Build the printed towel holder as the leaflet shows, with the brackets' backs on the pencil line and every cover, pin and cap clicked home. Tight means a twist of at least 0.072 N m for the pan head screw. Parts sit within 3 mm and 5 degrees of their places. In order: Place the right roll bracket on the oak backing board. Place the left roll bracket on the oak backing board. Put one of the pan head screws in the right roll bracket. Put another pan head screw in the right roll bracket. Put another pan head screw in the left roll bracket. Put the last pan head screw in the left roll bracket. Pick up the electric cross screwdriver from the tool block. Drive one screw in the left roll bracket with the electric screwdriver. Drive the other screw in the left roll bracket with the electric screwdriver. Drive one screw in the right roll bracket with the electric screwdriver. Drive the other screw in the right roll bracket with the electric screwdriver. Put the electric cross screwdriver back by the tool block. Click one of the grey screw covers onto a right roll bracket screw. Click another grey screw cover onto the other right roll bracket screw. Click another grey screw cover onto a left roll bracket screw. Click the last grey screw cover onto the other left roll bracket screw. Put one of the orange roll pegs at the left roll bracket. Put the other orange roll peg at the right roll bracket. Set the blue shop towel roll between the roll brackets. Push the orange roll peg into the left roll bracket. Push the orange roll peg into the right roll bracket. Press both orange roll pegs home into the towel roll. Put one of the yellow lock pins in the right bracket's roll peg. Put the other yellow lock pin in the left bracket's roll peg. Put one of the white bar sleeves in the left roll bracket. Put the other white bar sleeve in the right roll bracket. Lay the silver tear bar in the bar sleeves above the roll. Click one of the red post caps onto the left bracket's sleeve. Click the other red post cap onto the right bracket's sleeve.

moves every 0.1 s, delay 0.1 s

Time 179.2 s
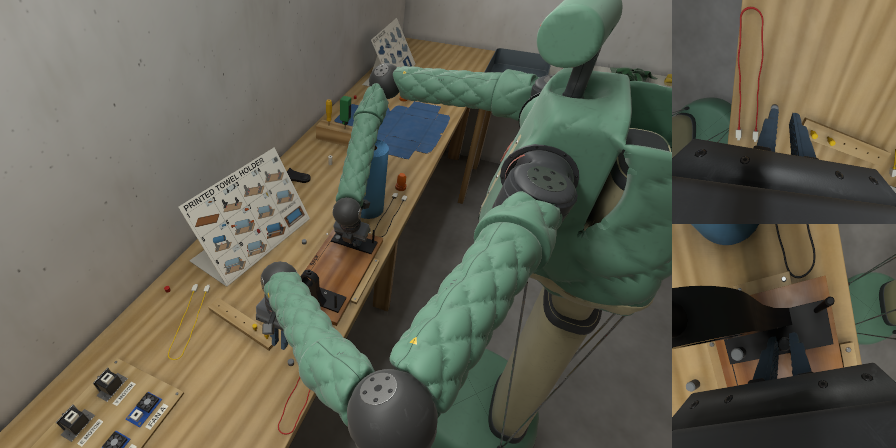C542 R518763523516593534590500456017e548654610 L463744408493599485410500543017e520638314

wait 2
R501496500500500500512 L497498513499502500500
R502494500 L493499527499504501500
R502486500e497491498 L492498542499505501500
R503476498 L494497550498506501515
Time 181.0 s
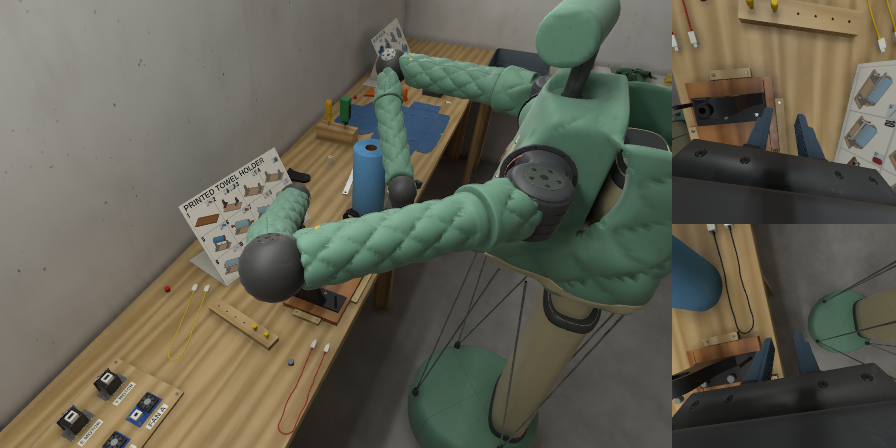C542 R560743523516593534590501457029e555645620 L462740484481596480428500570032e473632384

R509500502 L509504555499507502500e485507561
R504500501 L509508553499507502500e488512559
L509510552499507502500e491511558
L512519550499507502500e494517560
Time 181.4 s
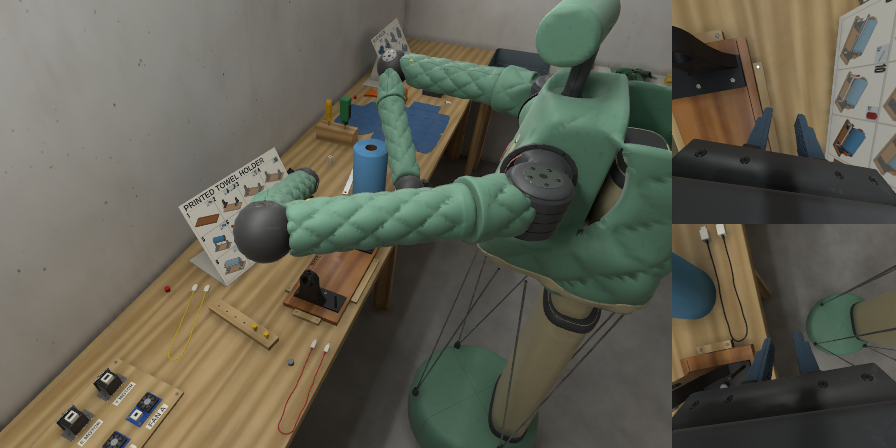C542 R563743523516593534590500457029e555645620 L466743507477595480436500577032e468635408

L511521547499506502500
L509523541499506502500
L508525531499505501500
L506524521500504501500
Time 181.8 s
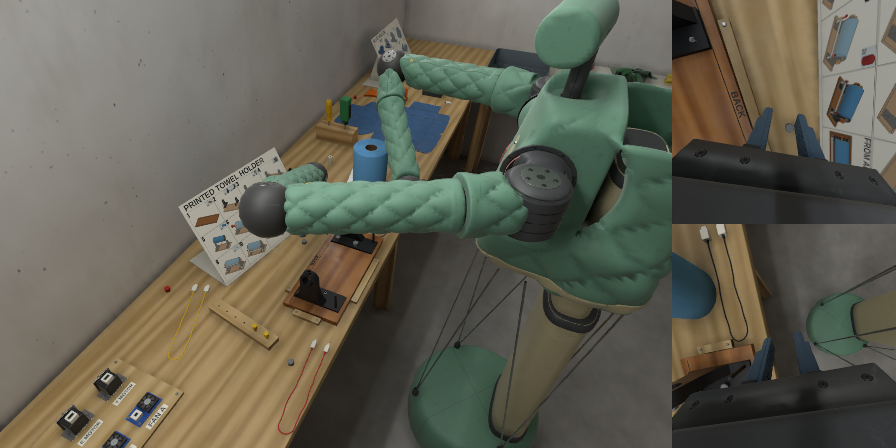C542 R563743523516593534590500457029e555646620 L470753525473594480443500582032e468642427

L505518513
L504512509
L503505504500501501500
hold
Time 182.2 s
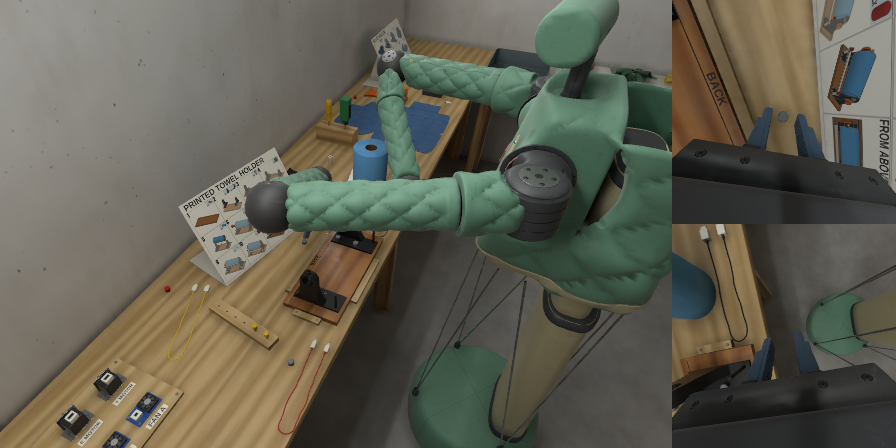C542 R563743523516593534590500457029e555646620 L471760531472594481445500583032e469647433

hold
L500498500
hold
hold
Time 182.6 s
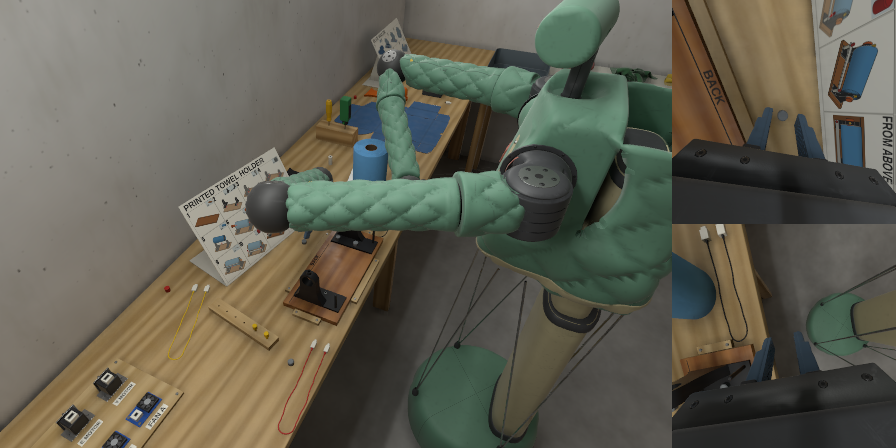C542 R563743523516593534590500457029e555646620 L471760531471594481446500584032e469646433

hold
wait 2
L501507499
L500514499
L500517499500500499500
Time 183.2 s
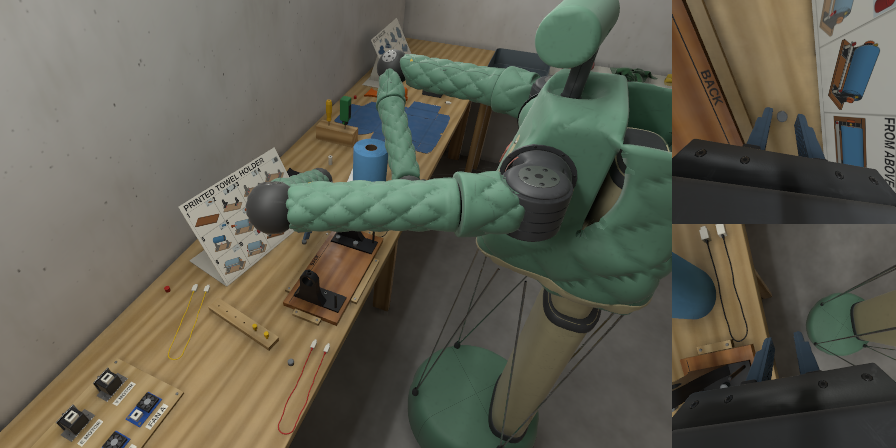C542 R563743523516593534590500457029e555646620 L471764531471594481446500584032e469649433

L501515500
L501512500
L501508500
L501503500
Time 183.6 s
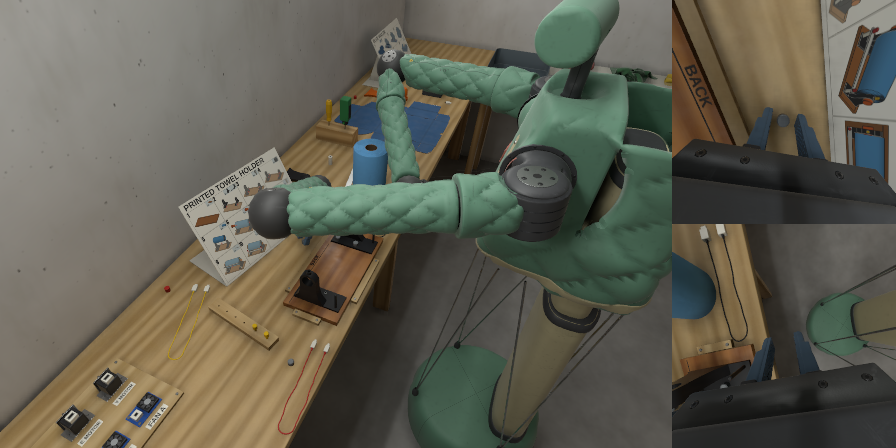C542 R563743523516593534590500457029e555646620 L470769531472594481445500584032e469652434

L502501500
hold
L502499500501500500468
hold
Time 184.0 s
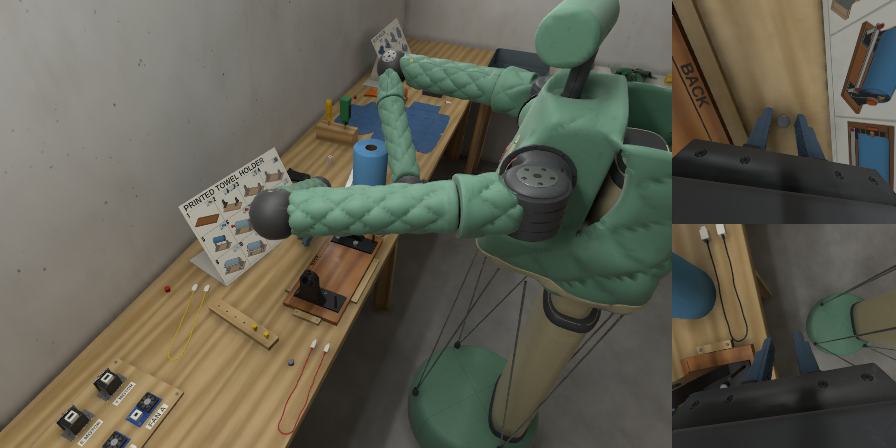C542 R563743523516593534590500457029e555646620 L471770531472594482446500584026e469653434

hold
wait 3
L501488496499498500500
L501478491499496500500e498488494
L502469479500492501500
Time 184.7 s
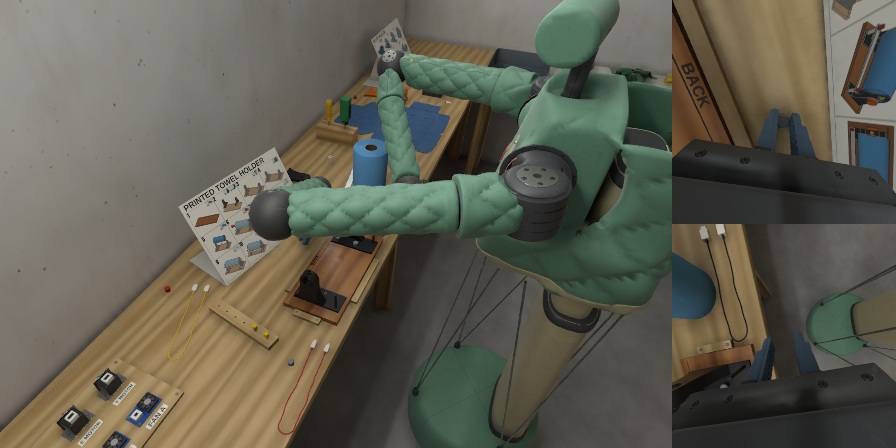C542 R563743523516593534590500457029e555646620 L471767530472594481444500583017e469650432

L503466466500489500500
L505468456500487500500
L506474450500486500500
L507482446499485500500e502490455
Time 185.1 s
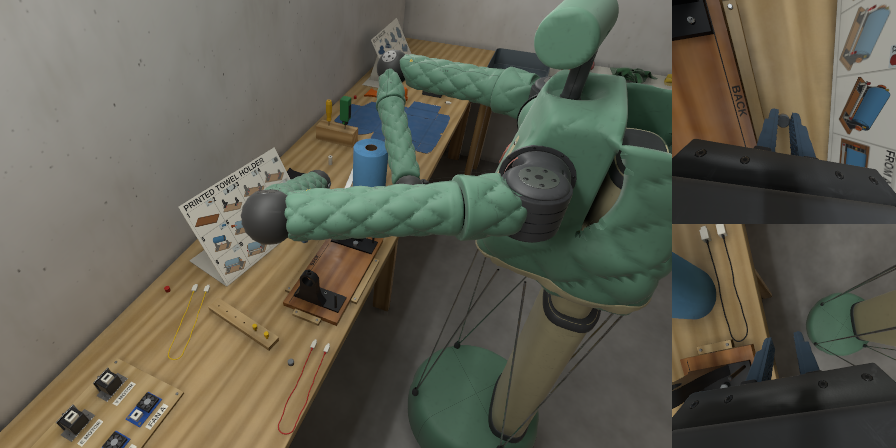C542 R563743523516593534590500457029e555646620 L472755515475594477432499573017e468643415

L507487444499485500500
L509494445499485500500
L509501448499486500500
L509508455499488500500e507506466
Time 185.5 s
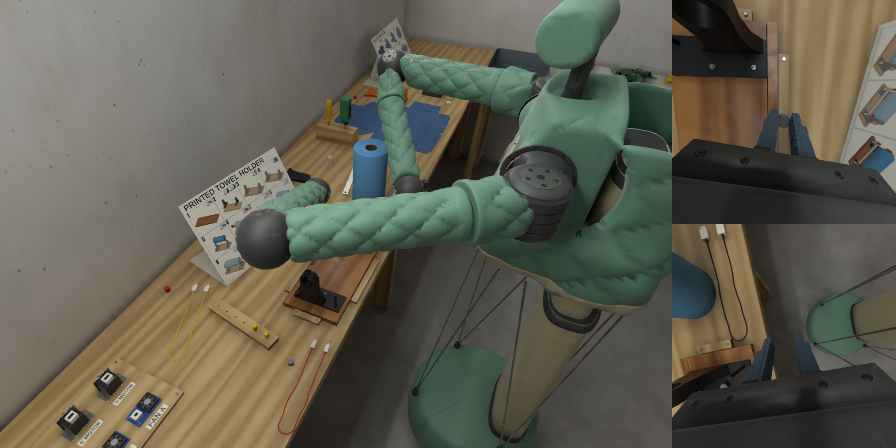C542 R563743523516593534590500457029e555646620 L475751492480594472418499557017e471641394

L508513464500490500500e506507476
L506513475500492500500e504508486
L505512484500494500500e503511491
L503510492
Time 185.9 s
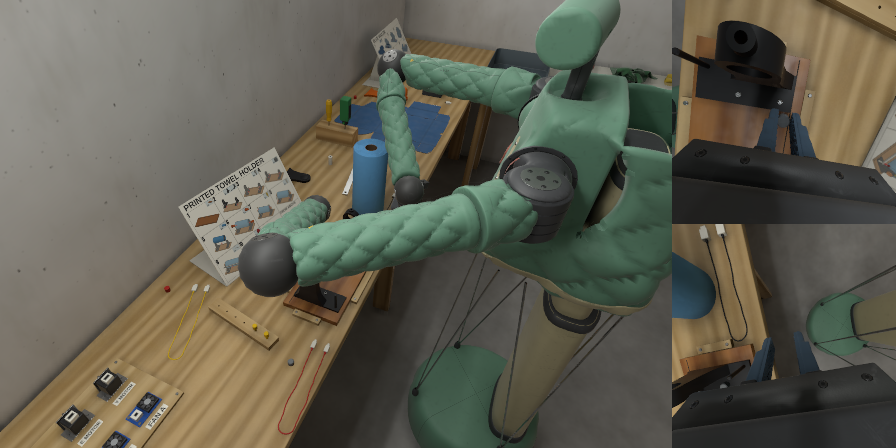C542 R563743523516593534590500457029e556646621 L477756478484594470411499545017e473644385

L502508497500499500500
L502505499
hold
L501499501
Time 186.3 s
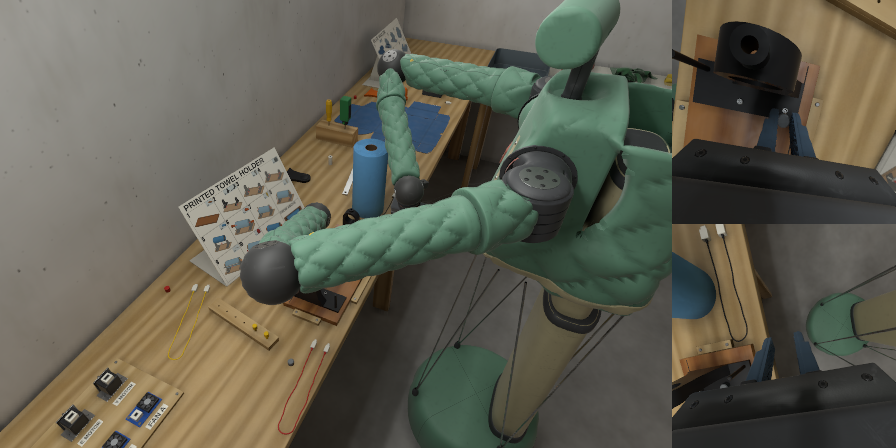C542 R563743523516593534590500457029e556646621 L477760477485594470410500543017e473646384

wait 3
L501498501
L501497501
hold
hold
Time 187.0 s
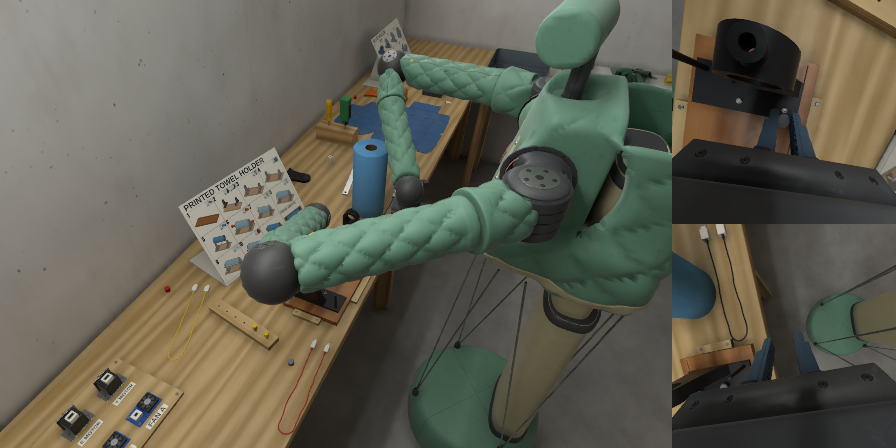C542 R563743523516593534590500457029e556646621 L477759477485594470410500543017e473646384

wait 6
L499500496
L497502492
L498505493
L500506497
